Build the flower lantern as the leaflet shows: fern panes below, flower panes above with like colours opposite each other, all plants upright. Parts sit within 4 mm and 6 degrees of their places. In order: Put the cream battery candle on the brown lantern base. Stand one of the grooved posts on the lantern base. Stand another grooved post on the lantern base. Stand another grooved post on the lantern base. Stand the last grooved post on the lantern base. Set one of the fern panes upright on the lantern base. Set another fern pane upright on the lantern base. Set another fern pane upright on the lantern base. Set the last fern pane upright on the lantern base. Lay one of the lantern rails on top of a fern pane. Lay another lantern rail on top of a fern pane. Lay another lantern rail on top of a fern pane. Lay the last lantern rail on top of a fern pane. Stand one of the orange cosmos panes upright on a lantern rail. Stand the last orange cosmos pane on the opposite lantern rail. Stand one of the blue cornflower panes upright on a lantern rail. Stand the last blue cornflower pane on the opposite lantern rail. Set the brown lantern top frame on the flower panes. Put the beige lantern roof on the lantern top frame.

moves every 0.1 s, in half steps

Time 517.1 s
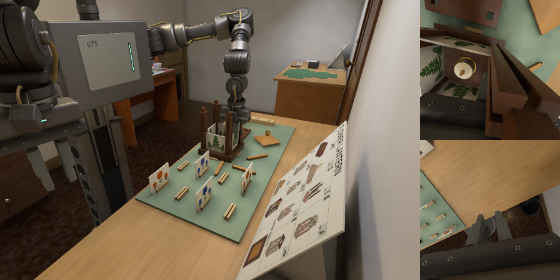C528 R439560326500600500432500427022e379479326 L526608461500600500589500454002e533504512

L499502502500500500500
L500502500
hold
hold
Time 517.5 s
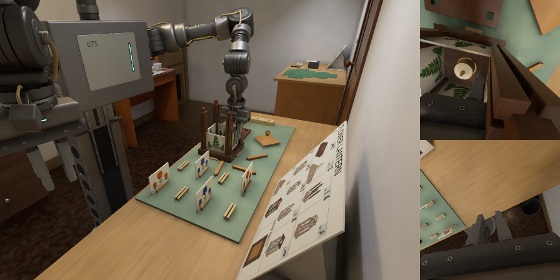C528 R439560326500600500432500427022e379479326 L526608461500600500589500454022e533504512

L500484500
L500456500
L500424500
L499398502e482426519
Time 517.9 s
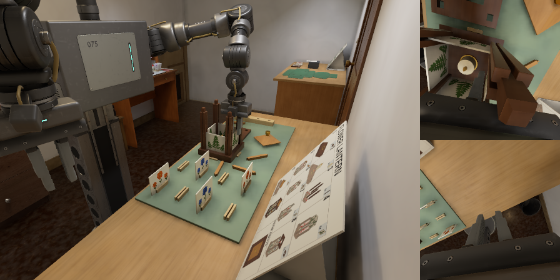C528 R439560326500600500432500427022e379479326 L526601461500600500589500454022e532499514

L499386504500502500504
L502382511500504500500
L504386522502510501500
L507392536502518501500
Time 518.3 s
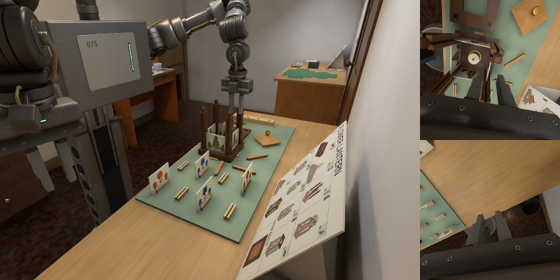C528 R439560326500600500432500427022e379479326 L526581463500600499588499452026e527484521

L508410556502526501500
L511438573500532500500e475464580
L512470585500538500500e479484585
L513498588500540500500
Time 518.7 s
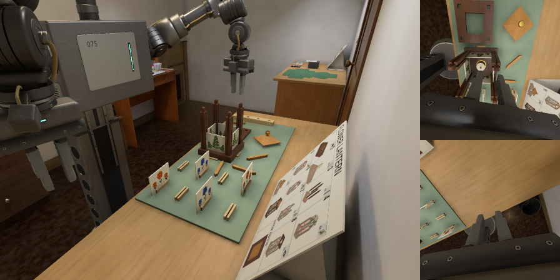C528 R439560326500600500432500427022e379479326 L528564476500600499575499434026e522477536

L513520588502542501500
L514536587502540501500
L514548587500540500500
L513556588500540500500
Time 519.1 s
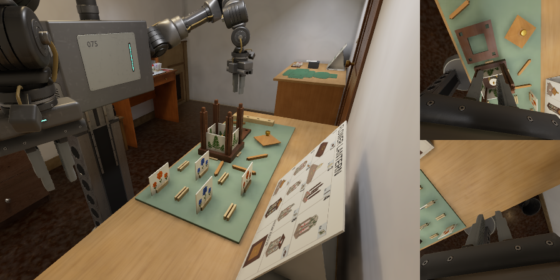C528 R439560326500600500432500427022e379479326 L531570493500600499554500416026e521484552

L512566590501542498500e489552574
L513570588501542498500e485552569
L512576585500540500500
L514580584500540500500
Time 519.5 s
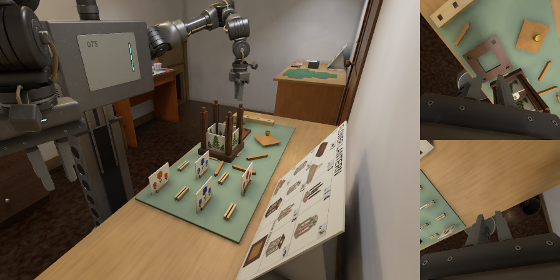C528 R439560326500600500432500427022e379479326 L533584511500600499529500404026e518495566

L514582584501538498500e478576569
L512582583501538498500e475582563
L510584582500536500500e471582558
L512586578500536500500e469572554
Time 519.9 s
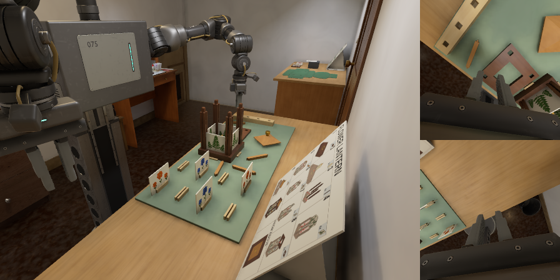C528 R439560326500600500432500427022e379479326 L536598525499600500506500400026e513510579

L511578570501532498500e472558542
L508562553501526498500e479542527
L505540532499516497500
L503518514
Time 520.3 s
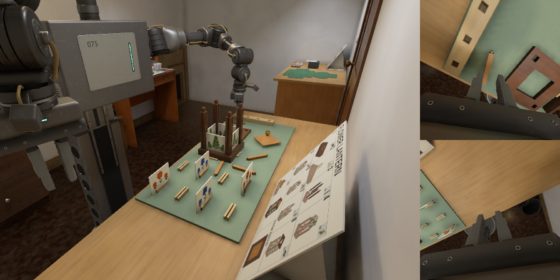C528 R439560327500600500432500427022e379479326 L538614538499600500485500401026e509519585

hold
L500498500500500500500
hold
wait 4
L499500497
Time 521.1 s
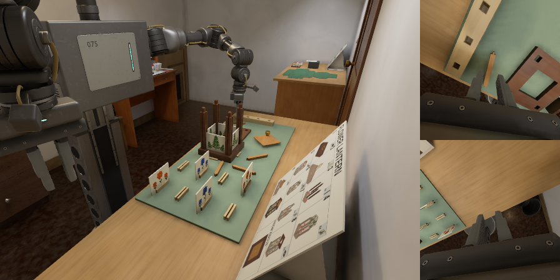C528 R439560326500600500432500427022e379479326 L538614539500600500485500401026e508519585

hold
hold
hold
L499520502
